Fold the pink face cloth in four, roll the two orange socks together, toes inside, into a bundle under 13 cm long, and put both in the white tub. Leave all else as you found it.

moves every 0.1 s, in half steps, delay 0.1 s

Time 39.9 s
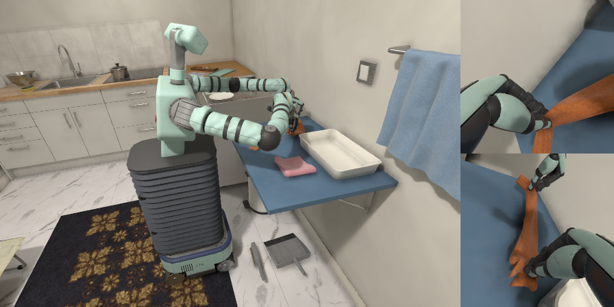C531 R569633512500600500577500564000t511541604i518539604m503546606e524598428 L588633559499600500401499488000t513467606i518456606m502459605e499594593

R455498483500492500500 L438496489500492500500
R442496480500490500500 L421494487500490500500
R440494478500490500500 L413494486500490500500
R438496479500488500500 L411496487500490500500
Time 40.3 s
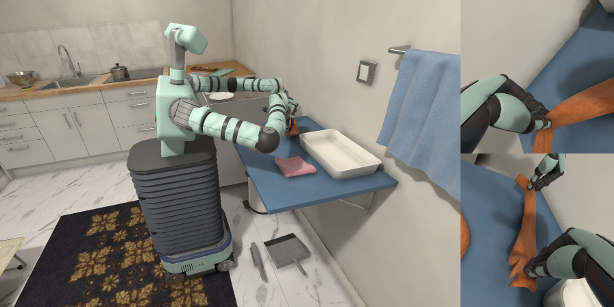C531 R561632509500600500573500568000t511541604i518539604m503546606e522597422 L577632557500600500401500484000t513467605i518456606m502459605e496595601

R438496479500488502500 L413496484500488502500
R440498478500488502500 L411496485500486502500
R440500478500486500500 L411498487500486502500
R433510482500488500500 L413508488500488502500
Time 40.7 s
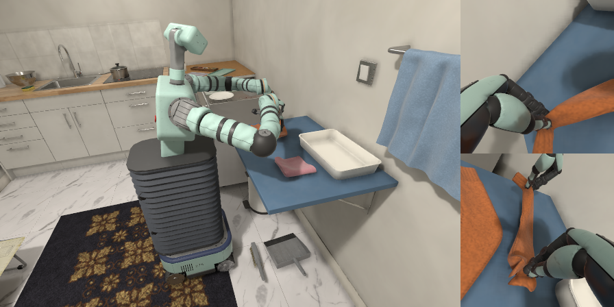C531 R548630504501600500567499574000t511541604i518539604m503546606e518595414 L558630554501600500403501475000t513467605i518456606m502459605e491595609

R428522487498490502500 L414520492500490502500
R429536495498488502500 L420538499500488502500
R433546501500488502500 L429550503500488502500
R446544504 L445554502498492502500
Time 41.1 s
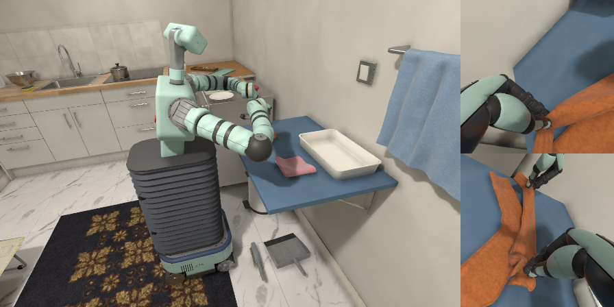C531 R533634501501600500560499580000t511541604i518539604m503546606e514597409 L540634552501600500406501467000t513467605i518456606m502459605e488595614

R462534504497496503500 L459548501
R484510510484498512500 L478530501500498502500
R502484518472500521500
R511474524463500527500
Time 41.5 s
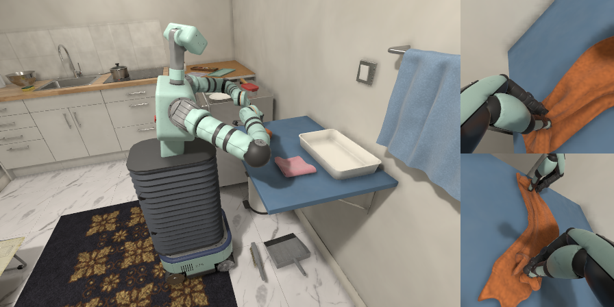C531 R525641502497600496557506582000t511541604i518539604m503546606e515600411 L531643552501600500407501463000t513467605i518456606m502459605e485600615

R517474529461500527500
R520478535461500527500
R522486536461500527500
R525498540461500527500
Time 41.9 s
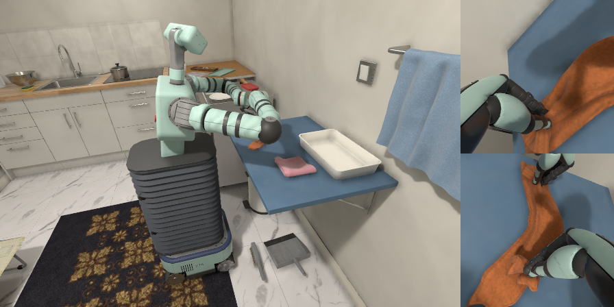C531 R528635507477592468553540575000t511541604i518539604m503546606e527589430 L531643553500600500407500463000t513467605i518456606m502459605e485600615

R528508543462498525500
R526522543468498521500
R523532540473500518500
R513524522484500510500
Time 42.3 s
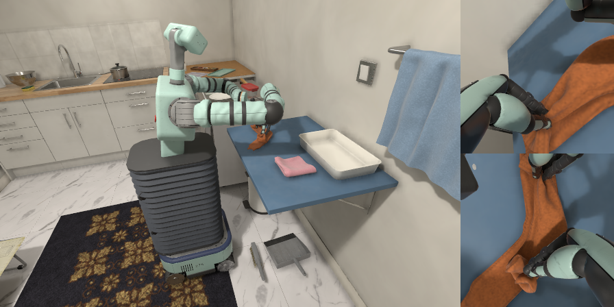C531 R534636516461573444541569560000t511541604i518539604m503546606e531583453 L531643553500600500407500463000t513467605i518456606m502459605e485600615

R503510505
hold
hold
hold
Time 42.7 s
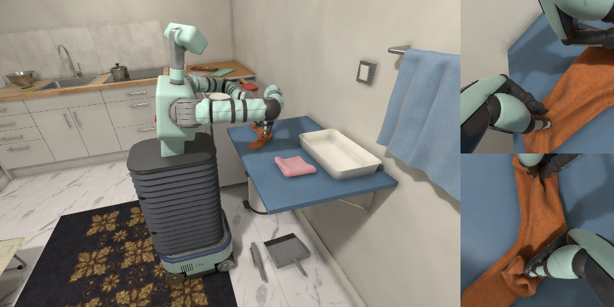C531 R536639519458566439538575555000t511541604i518539604m503546606e531584461 L531643553500600500407500463000t513467605i518456606m502459605e485600615

hold
hold
R500504498 L500504498
hold
hold
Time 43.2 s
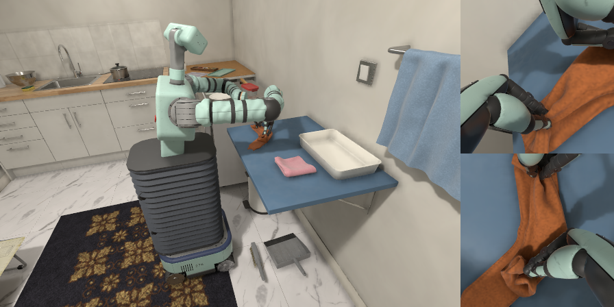C531 R536639519458567439538574555000t511541604i518539604m503546606e531584461 L531644553500600500407500463000t513467605i518456606m502459604e485600615

hold
Rt505523488i498487493m501490495 Lt503473487i498518492m502505497
R500500500t503506496i499499498m500499497 L500500500t501490495i500504498m501495500
R500500502t502486501i501513501m500508499 Lt500510499i500488500m501486500
Rt502478501i501517502m500511499 Lt500517499i499482499m500483500
Rt503477501i500515501m501510500 L498502498t500520499i499479499m500483500
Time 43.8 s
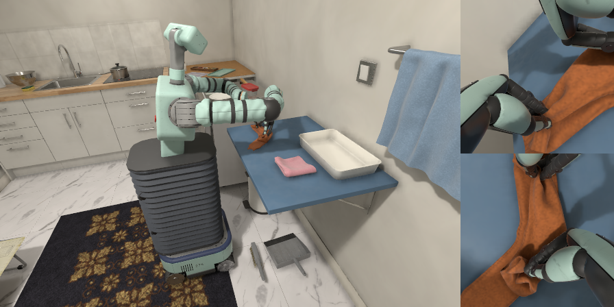C531 R536639519458567439538574555000t511542603i518540604m503549605e531584461 L532643553500600500407500463000t513467605i518454606m503455604e485600615

R500502500i499512501 Lt500513500i499487499m500488501
Rt500494500i499505500m500502501 Lt500505500i500496500m500494501
R503500505t499499500 L498500498
R516492525503502497500m500499500 Lt500499500
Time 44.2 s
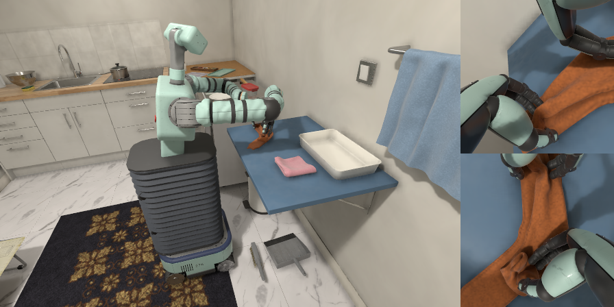C531 R536639519458567439538574555025t513520604i518557605m504559605e530584461 L531643553500600500407500463036t513485604i517436605m503438605e485600615

R527482541509502494500t500501500
R519468531523500485500t500501500 L498498500
R501458504537500473500e506500435 L498492498
R478464466544500468500 L497468497
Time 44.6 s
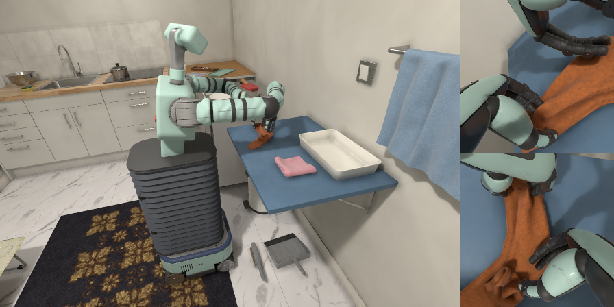C531 R541635526461574445542567560024t513520604i518557606m504558605e530583464 L531643553500600500407500463034t513484604i518437605m503437605e485600615

R460480437545500470500 L496446501500502500500
R445492418543500472500 L494448520502512500500
R437498411539500473500 L490460539502524500500
R439504417536500476500 L484474559500538500500
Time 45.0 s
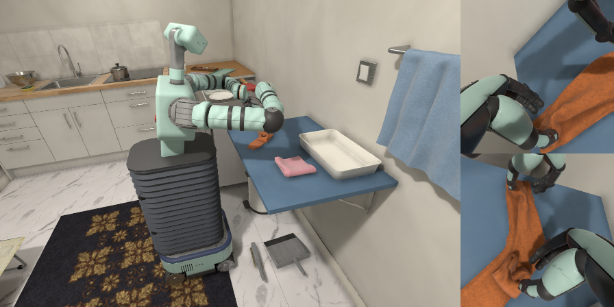C531 R534630516482595474555532577024t513521604i518557606m504558605e528587435 L531634555500600500406500467034t513484604i518437605m503437606e484594618

R445512428532500479500 L481482572498550500500
R457526446523500485500 L480484578498554498500
R471536461514500491500 L481482582500554498500
R485526479 L482484584502554498500
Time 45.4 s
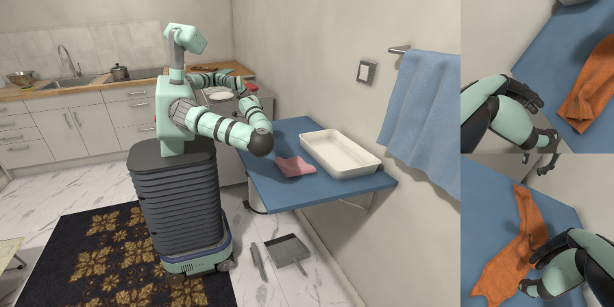C531 R524632501499600498558503582024t513521604i518557606m504558605e515593409 L527628569501600499400501500034t513484604i518437605m503437606e465592634

R494510493 L481484582500554498500
L479482582500554498500
R498502500500500500500 L481482582500554500500
L480484578500552500500
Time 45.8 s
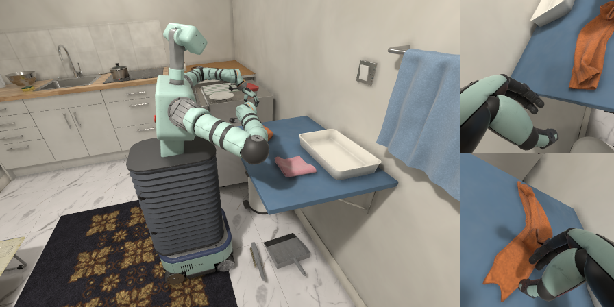C531 R522635499500600500558500582024t513521604i518557606m504558605e511595405 L523624587502600499409502540034t513484604i518437605m503437606e443584643

L481484574500548498500
L485486561500542498500
L488490546500532500500
L493498524500518502500
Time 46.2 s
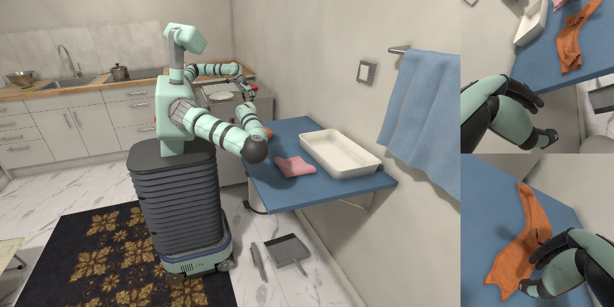C531 R522635499500600501558499582024t513521604i518557606m504558605e511595405 L520620603503600498429504570034t513484604i518437605m503437606e434579644

hold
L498502498
hold
hold
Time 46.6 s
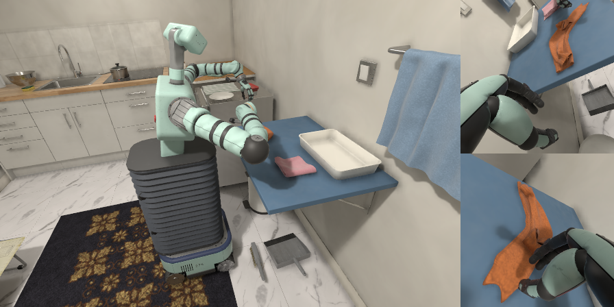C531 R522635499500600500558500582024t513521604i518557606m504558605e511595405 L519620607502600498434503575034t513484604i518437605m503437606e434580644

hold
L497500497
hold
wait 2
R490524500
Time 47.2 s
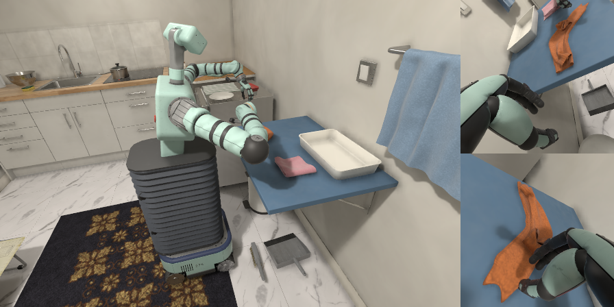C531 R522635499500600500558500582024t513521604i518557606m504558605e511595405 L519619606502600498434503575034t513484604i518437605m503437606e434580644

R484546501
R488548501
R494538499
R496522499
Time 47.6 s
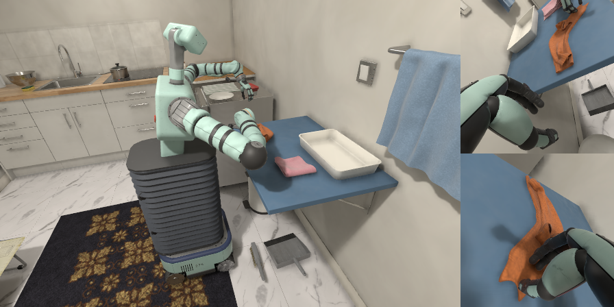C531 R520644499500600500558500582024t513521604i518557606m504558605e510601405 L519619606502600498434503575034t513484604i518437605m503437606e434580644

hold
hold
hold
R500506500t500505500i500495500m500496500
hold
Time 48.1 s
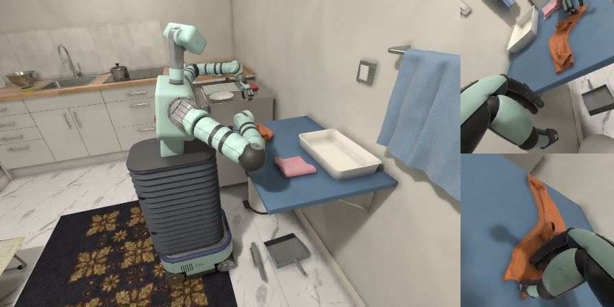C531 R520645499501600501558499582023t513521604i517557605m504557605e509603405 L519619606502600498434503575034t513484604i518437605m503437606e434580644

Ri500495500m500496500
Rt500504500i500494500m500496500
Rt500504500i500494500m500496500
Rt500504500i500494500m500496500
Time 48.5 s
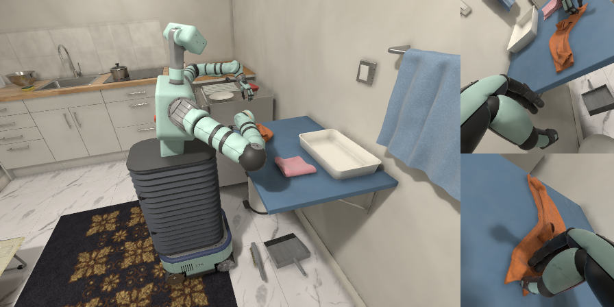C531 R520644500501600501558499582014t513526604i517552606m504553605e510603406 L519619606502600498434503575034t513484604i518437605m503437606e434580644

Rt500504500i500494499m500496500
Rt500504500i500493500m500496501
R500506498t500504500m500496501
Rt500505500i500494499m500496500
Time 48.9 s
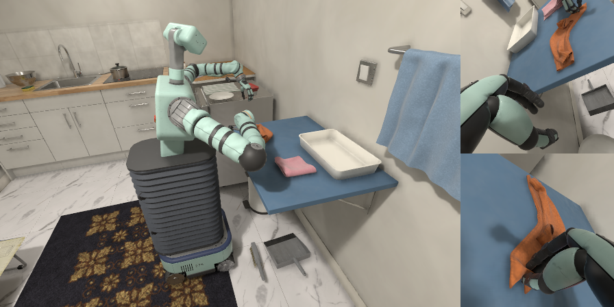C531 R520644500501600501558499582004t513530605i517546606m504548605e510603406 L519619606502600498434503575034t513484604i518437605m503437606e434580644

Rt500505500i500493498m500495500
Rt500506500m500495500
Rt500502499i500497499m500495500
R500504498497500503500m500494500
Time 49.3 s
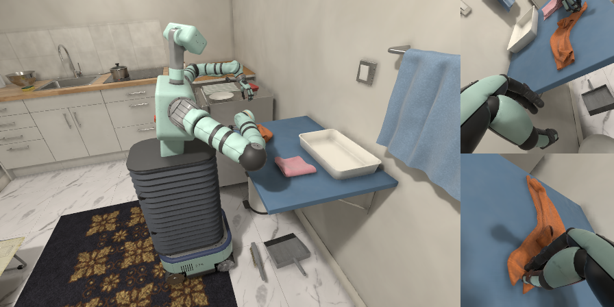C531 R520644500501600501558499582000t513531606i518543606m504543606e510603406 L519619606502600498434503575034t513484604i518437605m503437606e434580644

R505490505486500511500t501515495i499491496m500496498
R511472514475500518500t503526490i498486493m500495496
R515464523470500521500t504534485i497481490m500493494
R519466529468500523500
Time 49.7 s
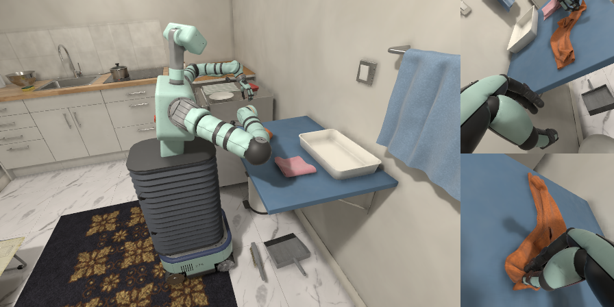C531 R521641501493599491557512581000t512531605i518540605m504541606e516598412 L519619606502600498434503575034t513484604i518437605m503437606e434580644

R519472533466500524500i497484491e550454587
R522480534466500524500
R524488536466500524500m503490495
R525498538466500522500
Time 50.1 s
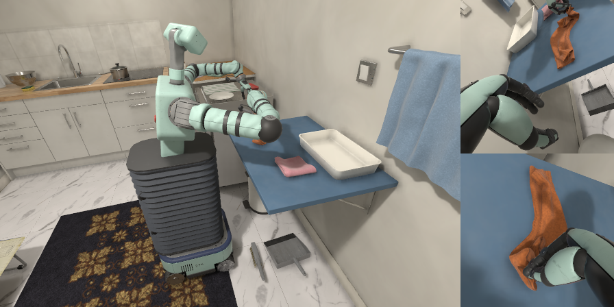C531 R525635507475591466552542574000t511539603i517535603m501543605e527588430 L519619606502600498434503575034t513484604i518437605m503437606e434580644

R525510538468500521500
R524518536470500521500
R524526534475500518500
R521528530482500512500
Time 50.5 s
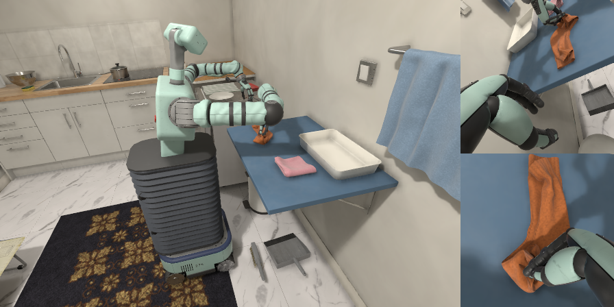C531 R531636515460574445542568560000t510540603i517536603m501543606e531583451 L519619607502600498434503575034t513484604i518437605m503437606e434580644

R512520516491500506500 L497500497
R503508503
hold
hold
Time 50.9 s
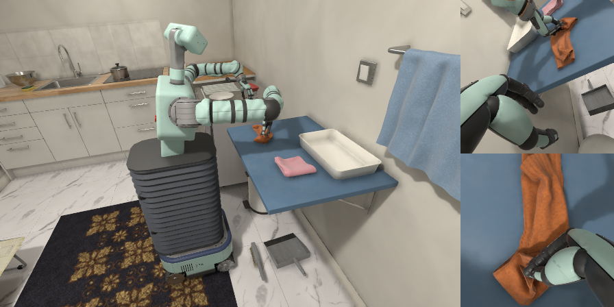C531 R534639520456566439538576554000t510540603i517536603m501543606e531585461 L519619607502600498434503575034t513484604i518437605m503437606e434579644

hold
hold
R500502498t505519490i498490494m503492495
R500502500t503502498i501506501m502502498
Rt502481502i501521503m501516500
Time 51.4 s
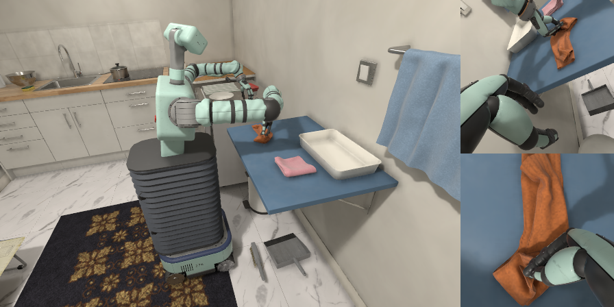C531 R534639520456566439538575554000t510540603i517536603m501543606e531585461 L519619607502600498434503575034t513484604i518437605m503437606e434579644

R500500498t502477502i501524502m501519500
R500500498t502469502m502519499
R500502500t501482500i499515500m502511499
R500502500t500492500m501507500
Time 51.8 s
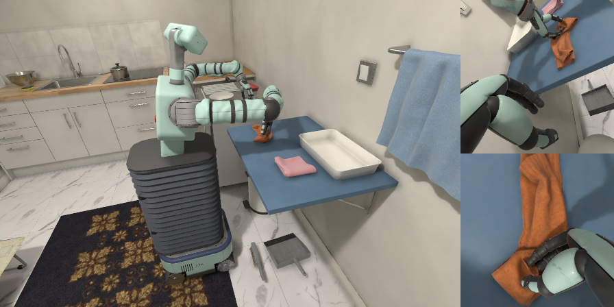C531 R534639520456566439538575554025t513521605i519557605m503560605e530585461 L519619606502600498434503575034t513484604i518437605m503437606e434579644

R503500503t500499500i499506500
R518494525503500497500i499505500m500505501
R530486543510500492500
R521472532527500482500m500503501
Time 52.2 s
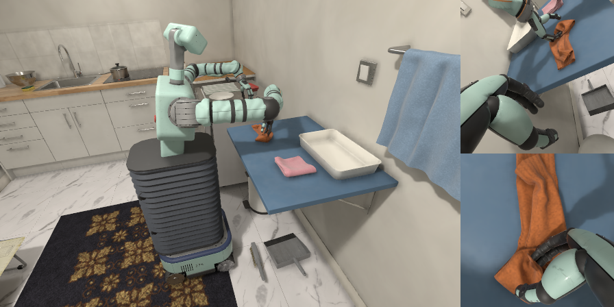C531 R536638523457567440539574555039t513513605i518564605m504565605e530584464 L519619606502600498434503575034t513484604i518437605m503437606e434580644

R506462507541500471500i500499500m500500501
R490466482548500465500m500498500e503516401
R478478466550500464500m500497500
R473490459550500466500
